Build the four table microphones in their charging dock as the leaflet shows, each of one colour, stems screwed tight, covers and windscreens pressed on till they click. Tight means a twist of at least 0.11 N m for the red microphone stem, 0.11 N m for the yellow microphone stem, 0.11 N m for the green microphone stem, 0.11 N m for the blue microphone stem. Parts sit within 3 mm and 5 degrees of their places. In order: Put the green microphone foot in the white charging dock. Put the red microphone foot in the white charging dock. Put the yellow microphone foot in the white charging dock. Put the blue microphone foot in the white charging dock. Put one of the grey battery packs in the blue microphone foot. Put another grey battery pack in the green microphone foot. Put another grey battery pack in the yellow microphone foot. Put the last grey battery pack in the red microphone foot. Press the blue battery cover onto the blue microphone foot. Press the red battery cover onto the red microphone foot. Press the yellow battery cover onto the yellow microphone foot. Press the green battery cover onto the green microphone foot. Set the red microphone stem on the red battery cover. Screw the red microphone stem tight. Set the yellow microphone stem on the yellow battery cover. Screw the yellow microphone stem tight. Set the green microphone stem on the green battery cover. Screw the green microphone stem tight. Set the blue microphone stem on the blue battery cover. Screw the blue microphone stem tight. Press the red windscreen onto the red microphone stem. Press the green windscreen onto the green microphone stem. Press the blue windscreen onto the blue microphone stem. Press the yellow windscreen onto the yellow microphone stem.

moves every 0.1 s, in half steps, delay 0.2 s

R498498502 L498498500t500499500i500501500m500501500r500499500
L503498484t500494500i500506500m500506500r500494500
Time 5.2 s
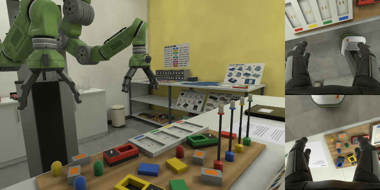C510 R431524373500600500590500544126t518426647i518574647m482574647r482426647e368488409 L497523436500600500410500456126t518574647i518426647m482426647r482574647e430483469

L513498457t500488500i500512500m500512500r500488500
L520498419t500489500i500512500m500512500r500488500
L523498383t500491500i500511500m500511500r500489500
L500498362t500494500i500511500m500511500r500489500e549490438
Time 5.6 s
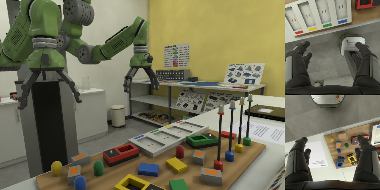C510 R431523373500600500590500544126t518426647i518574647m482574647r482426647e368488409 L500523424500600501410500456108t518562647i518438647m482438647r482562647e436482465

L467498357498502498500t500495500i500511500m500511500r500489500e525492440
L421498378t500495500i500511500m500511500r500489500e491496459
R494498502 L383500409t500493500i500511500m500511500r500489500e463500485
L354506447t500492500i500511500m500511500r500489500e441508516
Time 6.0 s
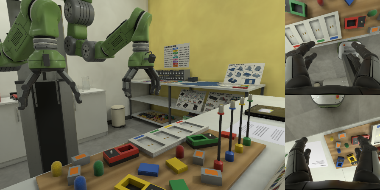C510 R431524373499600500590500544126t518426647i518574647m482574647r482426647e368488409 L491524398500600501410501457088t518555647i518451647m482451647r482549647e441479453

L339510478498502500500t500492500i500511500m500511500r500489500e435518537
L345514510498502502500t500491500i500511500m500511500r500489500e435520559
L359518537t500491500i500505500m500505500r500495500e442516576
Re502498498 L385520562t500491500i500505500m500505500r500495500e451520587
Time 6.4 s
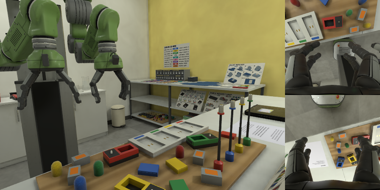C510 R430523373500600500590500544126t518426647i518574647m482574647r482426647e368488409 L464526394501600500409501458068t518546647i518462647m482462647r482538647e428482460

L406522579500502504500e459518595
Ri500504498 L431520591t500495500
L450520599502502502500t500495500
L460520601t500493499i500510498m500510498r500490498
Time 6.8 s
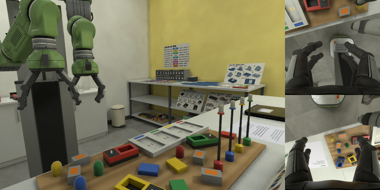C510 R431523373500600500590500544126t518426647i518574647m482574647r482426647e368488409 L443530411501600499409500458054t518536647i518467647m482467647r482533647e419486480

L462520603t500498500i500501500m500501500r500499500
L465518596i500499500m500499500r500501500
L467516586t500501500
L475512568
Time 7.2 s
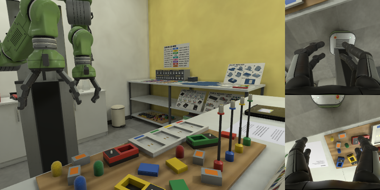C510 R430523373500600500590500544126t518426647i518574646m482574647r482426647e368488409 L437534429501600499409500459047t518533647i518470646m482470646r482530647e412488500

L482508549502502500500
L488504527
L493502512
hold
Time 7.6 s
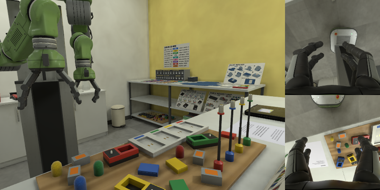C510 R430523373500600500590500544126t518426647i518574646m482574647r482426647e368488409 L433536439500600499409500460049t518533647i518468647m482468647r482532647e409490510

hold
hold
hold
L498498502
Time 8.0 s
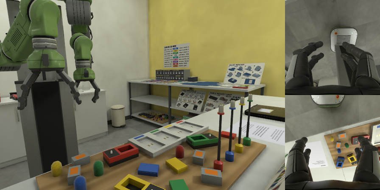C510 R430523373500600500590500544126t518426647i518574646m482574647r482426647e368488409 L433536439500600500409500459049t518533647i518468647m482468647r482532647e409490511

L496498502
L496498502
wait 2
B501501501
B505505507
B513513518
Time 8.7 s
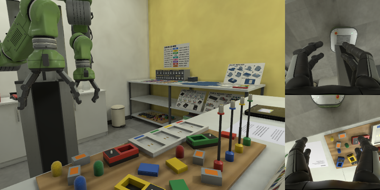C510 R431523373500600500590500544126t518426647i518574646m482574647r482426647e369488409 L433536440500600500409500459049t518533647i518468647m482468647r482532647e409490511

B522523530
B530533541
B536540550
B541546558
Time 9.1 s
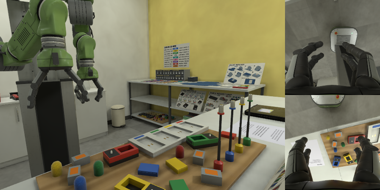C510 R447523375500600500586500551126t518426647i518574646m482574647r482426647e384488406 L445535442501600500412501453049t518533647i518468647m482468647r482532647e417490510

B543549562
B544551564
B544550564
B542548561
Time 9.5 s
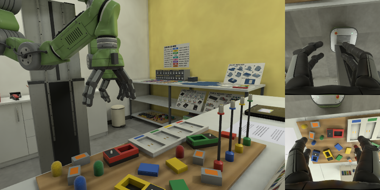C510 R484524382499600500578500563126t518426647i518574646m482574647r482426647e420488403 L472536447500600500420500440049t518533647i518468647m482468647r482532647e435490512

B538543555
B533536546
B527529537
B518520525
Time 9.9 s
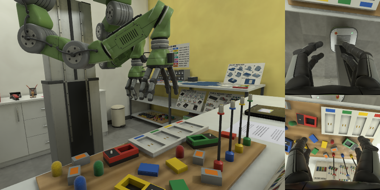C510 R522524397499600500566501575126t518426647i518574646m482574647r482426647e454488407 L499536459500600500431500427049t518533647i518468647m482468647r482532647e450489516

B509510513
hold
hold
hold
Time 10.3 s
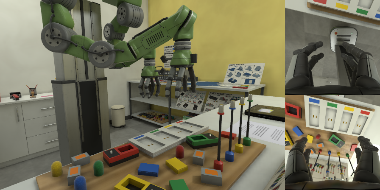C510 R536524404499600500561501579126t518426647i518574646m482574647r482426647e463488409 L509536465500600500436500423049t518533647i518468647m482468647r482532647e455489519

hold
hold
hold
hold
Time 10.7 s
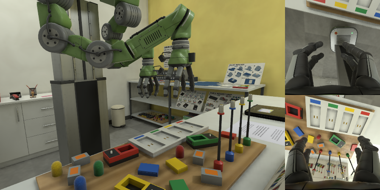C510 R534523404500600500561500579126t518426647i518574646m482574647r482426647e463488409 L507536465500600500436500423049t518533647i518468647m482468647r482532647e455490518

hold
hold
R502490496500490498500t500504500i500495501m500496500r500504500
R512488495500480498500t500510500i500489500m500491500r500509500e510482499
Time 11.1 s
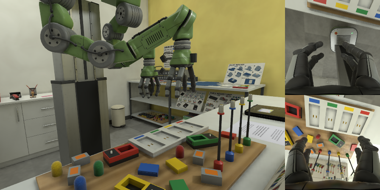C510 R535523404499600500561500579126t518426647i518574646m482574647r482426647e464488409 L508536465500600500436500423049t518533647i518468647m482468647r482532647e455490518

R525506494500466500500t500512500i500487500m500488500r500512500e516484495
R531532490500458500500t500510500i500489500m500489500r500511500e520498496
R535562489500448500500t500507500i500489500m500489500r500511500e518512495
R539580487500444498500t500505500i500488500m500489500r500511500
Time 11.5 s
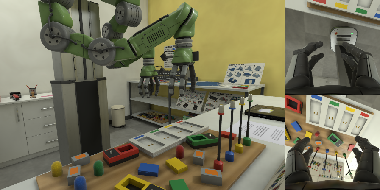C510 R539525403499600500543500590107t518438647i518561647m482562647r482438647e467486408 L508536465500600500436500423049t518533647i518468647m482468647r482532647e455489518

R541596485500442498500t500505500i500489500m500489500r500511500
R541602485500442496500t500506500i500491500m500490500r500510500
R535598489500446496500t500507500i500495500m500496500r500504500
R531584490500454496500t500508500i500496500m500496500r500504500
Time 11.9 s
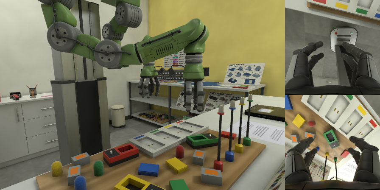C510 R547541400498600500509500600089t518444647i518550647m482550647r482450647e473489407 L508536465500600500436500423049t518533647i518468647m482468647r482532647e455490518

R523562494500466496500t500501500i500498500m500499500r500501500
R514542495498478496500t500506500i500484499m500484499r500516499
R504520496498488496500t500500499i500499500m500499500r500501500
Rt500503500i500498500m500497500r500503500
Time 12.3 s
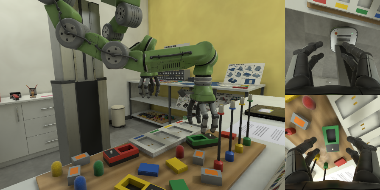C510 R553558398499600500478499598076t518451647i518543647m482544647r482456647e477489406 L508536465500600500436500423049t518533647i518468647m482468647r482532647e455490518

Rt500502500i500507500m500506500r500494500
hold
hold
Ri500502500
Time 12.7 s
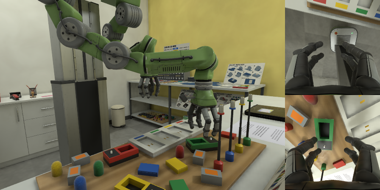C510 R554559398500600500476500597072t518455647i518543647m482543647r482457647e477490406 L508536465500600500436500423049t518533647i518468647m482468647r482532647e455490518

Rm500501500r500499500
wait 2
R493494483500504500500
R488492469500510500500
R487498463500512500500
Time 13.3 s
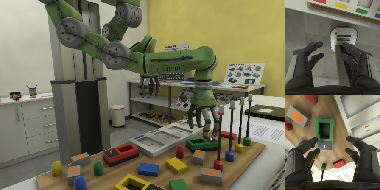C510 R553559397500600500477500597073t518455647i518545647m482545647r482455647e477490405 L508536465500600500436500423049t518533647i518468647m482468647r482532647e455490518

R488504469500510500500
R491504481500506500500
hold
hold
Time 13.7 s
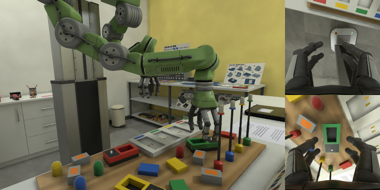C510 R551559391500600500484500599073t518455647i518545647m482545647r482455647e475491403 L508536465500600500436500423049t518533647i518468647m482468647r482532647e455490518

hold
hold
R498522500t500503500i500497500m500497500r500503500
R498542500t500505500i500495500m500495500r500505500
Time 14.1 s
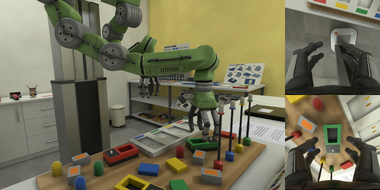C510 R551559391500600500484500599073t518455647i518545647m482545647r482455647e475491403 L508536465500600500436500423049t518533647i518468647m482468647r482532647e455490518

R498542502
R498526502t500505500i500495500m500495500r500505500
R498514502t500505500i500495500m500495500r500505500
R496506500t500505500i500495500m500495500r500505500
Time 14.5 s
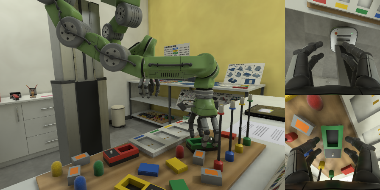C510 R551566391500600500484500599064t518460647i518540647m482540647r482460647e476491403 L508536465500600500436500423049t518533647i518468647m482468647r482532647e455490518

R498500498t500505500i500495500m500495500r500505500
Rt500505500i500495500m500495500r500505500
R498500500t500505500i500495500m500495500r500505500
Rt500501500i500499500m500499500r500505500
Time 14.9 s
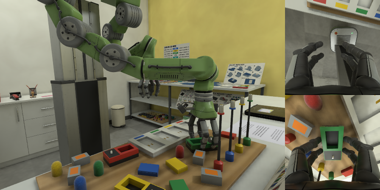C510 R551567391500600500484500599051t518467647i518534647m482534647r482466647e476492403 L508536465500600500436500423049t518533647i518468647m482468647r482532647e455490518

Rt500504499i500495499m500494499r500506499
Rt500513497i500483496m500482496r500517496
Rt500521494i500472491m500471491r500528491
Rt500523493i500469490m500469490r500531490
R498496500
R498476500
R496456502500504500500
R479448514500520500500
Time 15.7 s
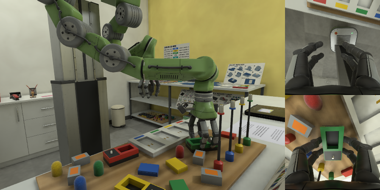C510 R551567391500600500484500599048t518468646i518532646m482532646r482468646e476492403 L508536465500600500436500423049t518533647i518468647m482468647r482532647e455490518

R454454529500542500500
R424472548500570500500
R405488561500592500500
R395498566502600502500
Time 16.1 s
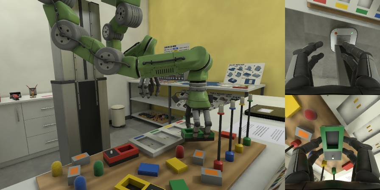C510 R541558398501600500520500598048t518469646i518532646m482532646r482468646e466496406 L508536465500600500436500423049t518533647i518468647m482468647r482532647e455490518

R403500561502594500500
R424510546502574502500
R447520532502552502500
R473516516502528502500
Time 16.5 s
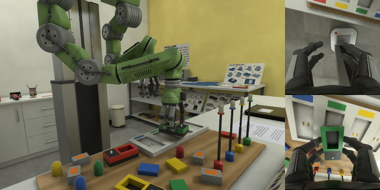C510 R523559409501600500571500570048t518469646i518532646m482532646r482468646e447505411 L508536465500600500436500423049t518533647i518468647m482468647r482532647e455490518

hold
hold
hold
R498502500
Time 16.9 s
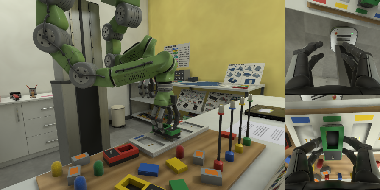C510 R521561411500600500577500564048t518469646i518532646m482532646r482468646e444506411 L508536465500600500436500423049t518533647i518468647m482468647r482532647e455490518

R500506500500498500500
R500508500
R500506500
R498506502
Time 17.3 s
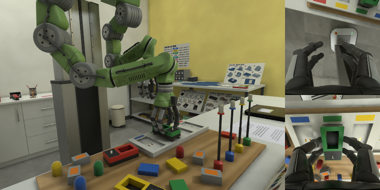C510 R521562411500600500576500565048t518469646i518532646m482532646r482468646e445506411 L508536465500600500436500423049t518533647i518468647m482468647r482532647e455490518

R498506500
R498508500
R498510500
R498510500
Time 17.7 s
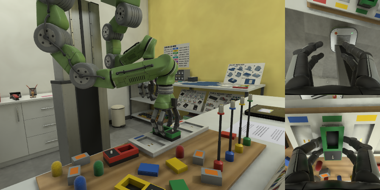C510 R521564411500600500576500565048t518469646i518532646m482532646r482468646e445506411 L508536465500600500436500423049t518533647i518468647m482468647r482532647e455490518

R498506500
hold
hold
R498500500t500511498i500484497m500484497r500516497
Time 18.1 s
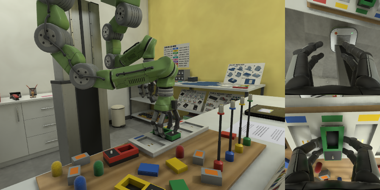C510 R521566411500600500576500565049t519468647i518533646m482533647r482468647e445507411 L508536465500600500436500423049t518533647i518468647m482468647r482532647e455490518

Rt501500500i500499500m500499500r500501500
R498498500t500499500i500501500m500501500r500499500
Rt500499500i500501500m500501500r500499500
R498496500t500498500i500501500m500501500r500498500
R498492500t500498500i500502500m500502500r500498500
R498476500t500491500i500509500m500508500r500491500
R496460498500498500500t500490500i500511500m500511500r500489500
R483454489500486500500i500508500m500508500r500491500
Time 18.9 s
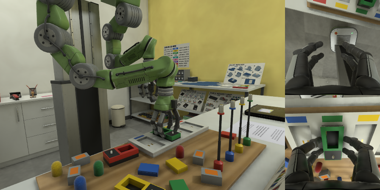C510 R521564411500600500576500565057t519464647i518537646m482537647r482464647e444506411 L508536465500600500436500423049t518533647i518468647m482468647r482532647e455490518

R468460476498468500500
R445478458498448500500
R428490444500430500500
R415500431500418502500
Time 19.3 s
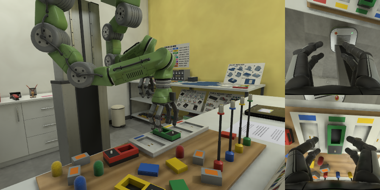C510 R517556407501600500565500576073t519456647i518545646m482544647r482456647e439505411 L508536465500600500436500423049t518533647i518468647m482468647r482532647e455490518

R405500425498408502500
R402502422498404502500
R403502425498404502500
R413502431498414502500
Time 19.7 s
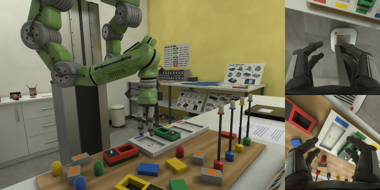C510 R499555394501600500512500599073t519456647i518545646m482545647r482455647e423504411 L508536465500600500436500423049t518533647i518468647m482468647r482532647e455490518

R424502442498426502500
R445512456498444502500
R464522471498462502500
R481520485498480502500
